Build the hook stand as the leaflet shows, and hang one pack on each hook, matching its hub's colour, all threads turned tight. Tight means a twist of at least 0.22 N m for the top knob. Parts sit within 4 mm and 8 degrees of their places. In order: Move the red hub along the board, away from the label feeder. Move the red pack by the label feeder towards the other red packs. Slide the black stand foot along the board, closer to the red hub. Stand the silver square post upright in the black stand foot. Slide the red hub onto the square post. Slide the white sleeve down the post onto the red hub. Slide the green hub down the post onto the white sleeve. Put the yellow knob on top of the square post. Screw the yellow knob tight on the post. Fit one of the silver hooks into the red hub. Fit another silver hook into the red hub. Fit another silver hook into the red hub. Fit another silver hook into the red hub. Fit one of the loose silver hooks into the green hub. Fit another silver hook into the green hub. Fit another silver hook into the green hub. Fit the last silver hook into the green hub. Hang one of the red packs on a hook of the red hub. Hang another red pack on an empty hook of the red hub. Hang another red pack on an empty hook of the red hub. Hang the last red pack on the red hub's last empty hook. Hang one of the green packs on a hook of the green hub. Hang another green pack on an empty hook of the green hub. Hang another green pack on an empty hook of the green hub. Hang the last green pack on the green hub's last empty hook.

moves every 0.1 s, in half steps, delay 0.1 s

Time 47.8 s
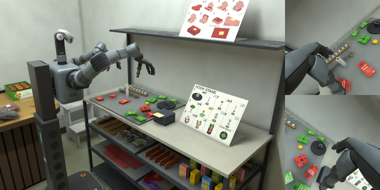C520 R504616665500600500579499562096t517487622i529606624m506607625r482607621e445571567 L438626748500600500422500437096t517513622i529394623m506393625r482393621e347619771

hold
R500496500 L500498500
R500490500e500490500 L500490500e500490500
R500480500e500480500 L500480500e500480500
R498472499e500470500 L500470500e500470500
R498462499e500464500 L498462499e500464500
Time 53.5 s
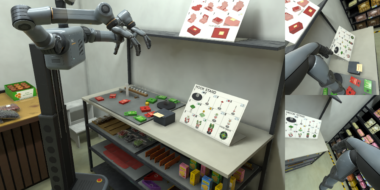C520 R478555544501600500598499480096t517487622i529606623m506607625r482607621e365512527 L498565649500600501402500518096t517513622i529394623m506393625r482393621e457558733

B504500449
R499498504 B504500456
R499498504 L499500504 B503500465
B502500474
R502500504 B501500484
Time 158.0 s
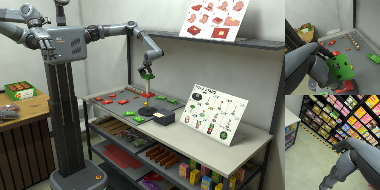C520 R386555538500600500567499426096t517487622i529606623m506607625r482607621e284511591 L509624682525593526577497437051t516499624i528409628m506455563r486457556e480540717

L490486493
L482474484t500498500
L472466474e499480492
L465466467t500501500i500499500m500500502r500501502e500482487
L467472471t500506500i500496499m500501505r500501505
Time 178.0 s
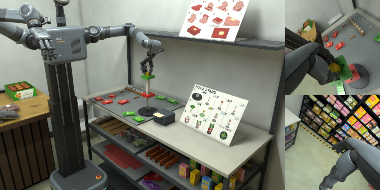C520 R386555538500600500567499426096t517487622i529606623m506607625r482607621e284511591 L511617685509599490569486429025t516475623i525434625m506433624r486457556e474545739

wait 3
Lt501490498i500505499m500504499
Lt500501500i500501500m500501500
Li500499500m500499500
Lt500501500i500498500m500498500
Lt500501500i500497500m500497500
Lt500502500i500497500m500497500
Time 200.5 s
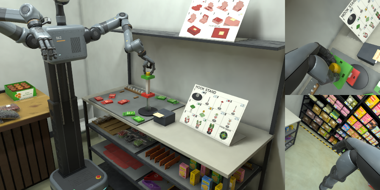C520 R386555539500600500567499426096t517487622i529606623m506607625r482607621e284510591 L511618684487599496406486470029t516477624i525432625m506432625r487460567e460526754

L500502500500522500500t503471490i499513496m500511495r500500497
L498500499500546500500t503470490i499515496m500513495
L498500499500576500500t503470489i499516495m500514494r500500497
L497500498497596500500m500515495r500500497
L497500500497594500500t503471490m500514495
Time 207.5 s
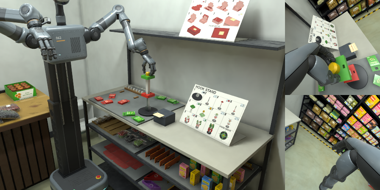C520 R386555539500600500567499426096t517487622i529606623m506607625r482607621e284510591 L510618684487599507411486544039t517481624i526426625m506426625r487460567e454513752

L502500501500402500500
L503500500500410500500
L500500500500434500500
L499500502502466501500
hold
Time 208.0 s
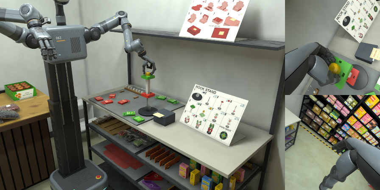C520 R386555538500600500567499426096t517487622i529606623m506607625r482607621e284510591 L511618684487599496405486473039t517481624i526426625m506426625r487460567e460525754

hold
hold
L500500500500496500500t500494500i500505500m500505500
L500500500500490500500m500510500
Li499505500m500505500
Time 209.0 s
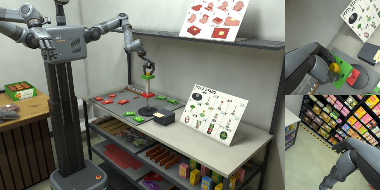C520 R386555539501600500567499426096t517487622i529606623m506607625r482607621e284510591 L511618684487599496406486470026t517475624i525431625m506433624r487460566e460525754

L498500499500578500500t502480494i499511497m500510497r500500497
L497500498498598499500t502480494i499512497r500500497
L497500498498598499500t502477493i499513497m500512496
L497500500499588502500t503475492i499514496r500500497e484462481
L499500502499578502500m500513495e493464470
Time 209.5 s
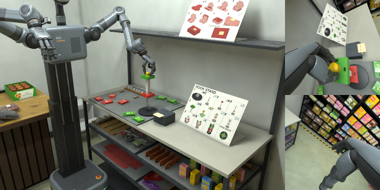C520 R386555539500600500567499426096t517487622i529606623m506607625r482607621e284510591 L511618684488599506408487536026t516474623i525432625m506433625r487460562e454514752

L500500500500562500500m500512495r500500497
L500500500500548500500t503476493i499513497r500499498
L500500500500542500500
L499500502501540498500t502478493i499512497m500511496r500499499e505534534
L496500502500544500500m500510496r500499499
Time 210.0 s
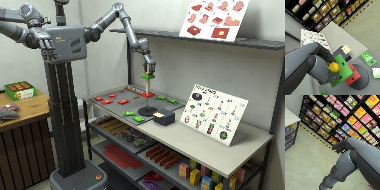C520 R385555538501600500567499426096t517487622i529606623m506607625r482607621e284510591 L511618684492599512444486582025t516474623i525432625m506433624r487459558e454511749

L496500502500556500500t502479494i499511497r500499499e511552536
L497500500500568500500t502480494r500499499
L497500498502576501500r500499499
L498500499503588500500
L497500500501604498500
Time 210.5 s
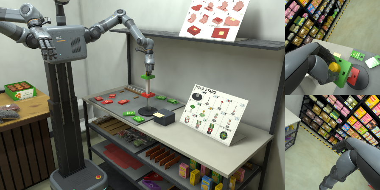C520 R386555539501600500567499426096t517487622i529606623m506607625r482607621e284510591 L510618685500599514499486599025t516474623i525432625m506433624r486458557e459524754

L499500502500612500500
L500500503500612500500
L501500506501612498500
L501500506501612498500e535554463
L500500503501612498500
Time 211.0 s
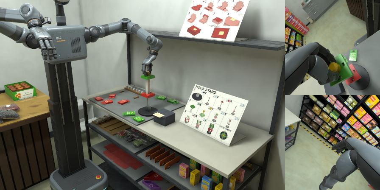C520 R386555539500600499567499426096t517487622i529606623m506607625r482607621e284510591 L510618685511599506584487552025t516474623i525432625m506433624r486457556e469540747

L502500501502614497500
L503500502501614496500
L503502502500610497500
L503500502501598498500
L503500502502582497500
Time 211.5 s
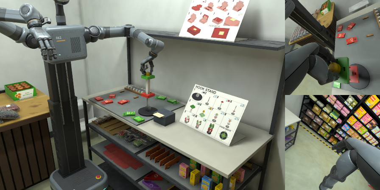C520 R386555538500600500567499426096t517487622i529606623m506607625r482607621e284510591 L511618684511599493588487455025t516474623i525432625m506433624r486457556e474549740

L502500501501552496500
Lt503483496i499509498m500508498
hold
Lm500508497
Lt502486497i499508498m500506498
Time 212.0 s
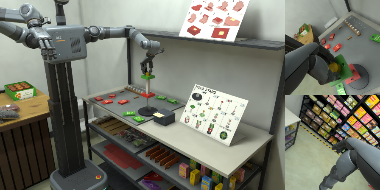C520 R386555539500600500567499426096t517487622i529606623m506607625r482607621e284510591 L511618685510599490570486430026t517475624i525432625m506433625r486457556e474549740

L503500500500500500500t501495499i500503499m500502499
Lt500501500i500499500m500499500
L500500500t500501500i500499500
Lt500502500i500498500m500498500
Lt500502500i500498500m500497500
Lt500505500i500495500m500494500r500500501
Lt500504500r500501505
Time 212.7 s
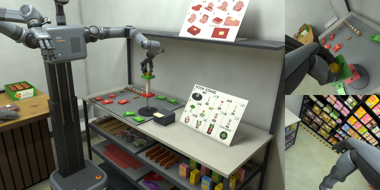C520 R386555539500600500567499426096t517487622i529606623m506607625r482607621e284510591 L511618684510599490570486430032t516478624i526429625m506430625r486457556e474549740

Lt500502500i500498500
Lr500501505
Lr500501505
Lr500501505
L500498500500498500500r500501504
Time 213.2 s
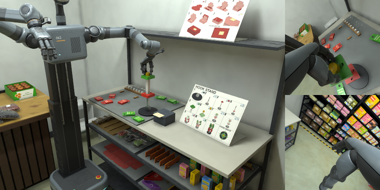C520 R386555539500600500567499426096t517487622i529606623m506607625r482607621e284510591 L511618684510599490570486430038t516481624i526426625m506426625r487459564e474549740

Re499500502 L500498500500480500500e501492498
L500500500500456500500
L499500502500428500500
L497500500500406500500
L497500500499396502500
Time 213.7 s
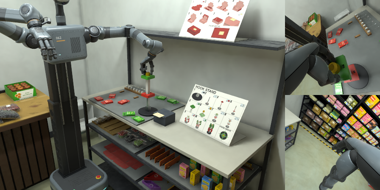C520 R386555538500600500567499426096t517487622i529606623m506607625r482607621e284510591 L511618685513599495592486463038t516481624i526426625m506426625r487460567e473547741

L498498499499396502500
L498498499499394502500
L498498499500394500500
L498500499500394500500
L498500499499394502500
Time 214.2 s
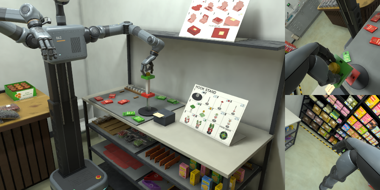C520 R386555539500600500567499426096t517487622i529606623m506607625r482607621e284510591 L511618685512599509581485557038t516481624i526426625m506426625r487460567e467537750

L500500497499394502500
L501500498500394500500
L500500500500400500500
L500500500498408499500
L500500500498420499500
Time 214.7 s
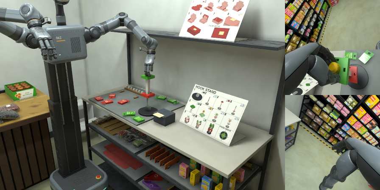C520 R386555539500600500567499426096t517487622i529606623m506607625r482607621e284510591 L511618684500599515499485599038t516481624i526426625m506426625r487460567e458521754

L498500499500434500500
L501500498500442500500
L501500498500444500500e488470486
L500500500500446500500
L498500499497448500500e494486495
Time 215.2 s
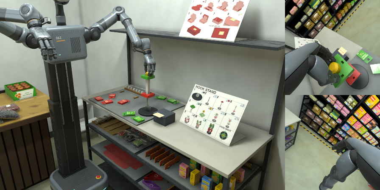C520 R386555539500600500567499426096t517487622i529606623m506607625r482607621e284510591 L511618684492599512444485581038t516481624i526426625m506426625r487460567e454512751

L498500499497448500500
L501500498498448499500
L502500501500444500500
L504498501500434500500
L503500500500444500500
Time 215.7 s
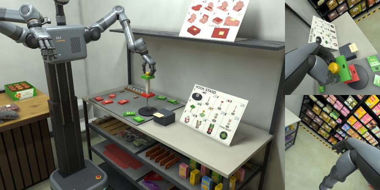C520 R386555539500600500567499426096t517487622i529606623m506607625r482607621e284510591 L511618684488599506411486544038t516481624i526426625m506426625r487460567e454514753

L501500498500472500500
L500500500500492500500
hold
L499500502
Lt500494500i499506500m500505500
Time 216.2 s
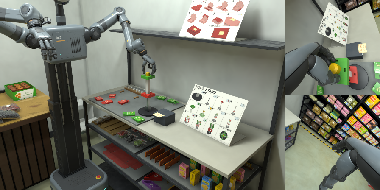C520 R386555538500600500567499426096t517487622i529606623m506607625r482607621e284510591 L511618684487599504404486526038t516481624i526426625m506426625r487460567e455515753

hold
Li499506500m500505500
Lm500505500
L500502500m500501499
Lt501486497i499507498m500505498r500500499
L500502500500512500500t503475492i499512496m500510496r500500497
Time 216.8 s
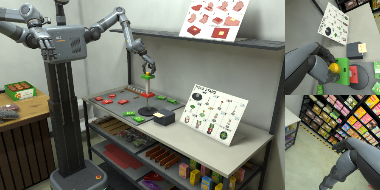C520 R386555538500600500567499426096t517487622i529606623m506607625r482607621e284510591 L511618684487599504404486526029t516477624i525432625m506431625r487460567e455516753

L498500499500534500500t504470489i499515495m500513495
L498500499500550500500t503473490r500500497
L500500500500556500500i499516495m500513495r500500497
L500500500500556500500t502474491r500500497
L498498499500558500500t502475492i499515496m500512496r500500497e500484483
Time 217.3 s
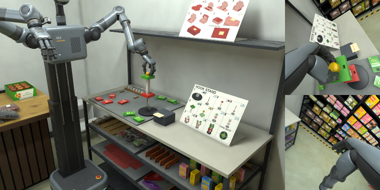C520 R386555539500600500567499426096t517487622i529606623m506607625r482607621e284510591 L511618684489599509421486559025t517474623i525432624m506432624r487460562e454513752

L500498500500556500500r500500497
L500500500500552500500t502476492i499514496
L498500499500550500500m500511496r500499498
L497500500500552500500t501477493i499513496r500499498
L497500500501560498500t501478493
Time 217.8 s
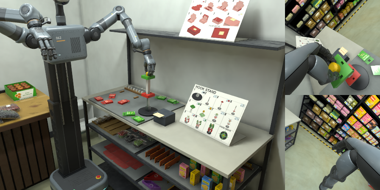C520 R386555538501600500567499426096t517487622i529606623m506607625r482607621e284510591 L511618684494599512458486590025t517474623i525432625m506432624r487459558e455516753

L497500500503574500500i499513497m500510497r500499499
L497500500502586501500
L498500499500596500500r500499499
L497500500500602500500
L497500500500596500500t501479494
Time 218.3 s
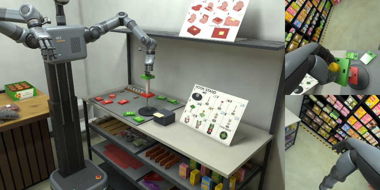C520 R386555539501600500567499426096t517487622i529606623m506607625r482607621e284510591 L511618684505599513531487594025t517474623i525432625m506433624r487458557e463530753

L499500502501580498500t500480494i499512496
L498498503503548500500i499512497m500508497
Lt497481495i499511497m500507497
hold
hold
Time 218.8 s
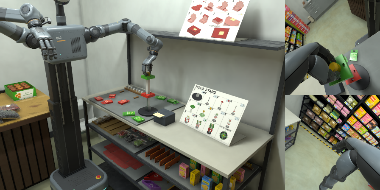C520 R386555539500600500567499426096t517487622i529606623m506607625r482607621e284510591 L511618684509599509570487570025t519474623i525432625m506434624r486458556e466537750

hold
Lt496482494
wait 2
Lt496481494
hold
Lt496480494i499512497m500508497
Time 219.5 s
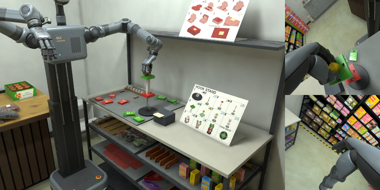C520 R386555539500600500567499426096t517487622i529606623m506607625r482607621e284510591 L511618684510599510570486570025t518474623i525432625m506433624r486458556e466537750

hold
L497498500500510500500t496480494
L497498500500526500500
L498498499501540498500
L499498502501550498500
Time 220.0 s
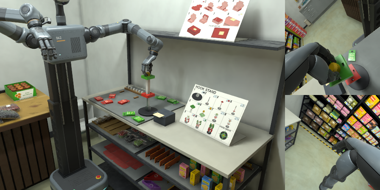C520 R386555539500600500567499426096t517487622i529606623m506607625r482607621e284510591 L510618684511599508580486558025t518474623i525433625m506433624r486458556e468539749

L499498502500544500500
hold
Lt495481494i499511497
hold
hold
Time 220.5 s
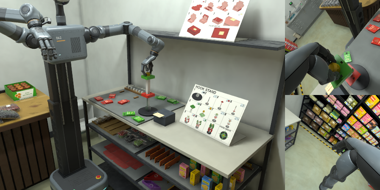C520 R386555539500600500567499426096t517487622i529606623m506607625r482607621e284510591 L510618685512599506590487543025t518474623i525433625m506433624r486458556e469542748

Lt497490498i500505499m500504499
L498500499501504498500t501500500i500500501m500501500
Lt500501500i500499500m500499500
Lt499501500i500498500m500498500
L500500500t499501500i500498500m500497500
Lt499502500i500497500m500497500
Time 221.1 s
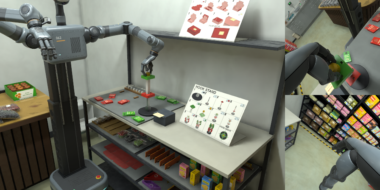C520 R385555539501600500567499426096t517487622i529606623m506607625r482607621e284510591 L510618684513599506590486541029t519476624i526431625m506431625r486458556e469542747

Lt499509500i501492500m500491500r500501504
Lt498513500i501488500m500488500r500502506
Lt499510500i501490499r500502508
Lt499505500i501493499
Li500496499r500500504
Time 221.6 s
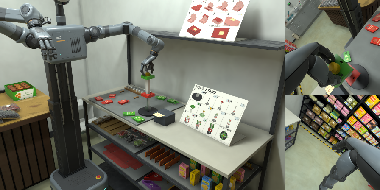C520 R386555539500600500567499426096t517487622i529606623m506607625r482607621e284510591 L510618684513599506590486541052t517488624i527420625m506419625r487460563e469542747

Li500499500
Lr500500502
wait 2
Li500501500
L500490500
L500474500
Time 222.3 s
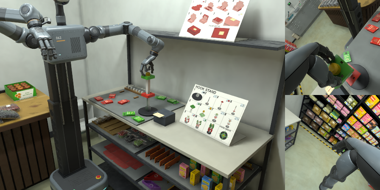C520 R386555539500600500567499426096t517487622i529606623m506607625r482607621e284510591 L510618684513599506590486541054t517488624i527418625m506418625r487460567e469542748

L500460500
L499452502
L497442498
L493428492
L480416483
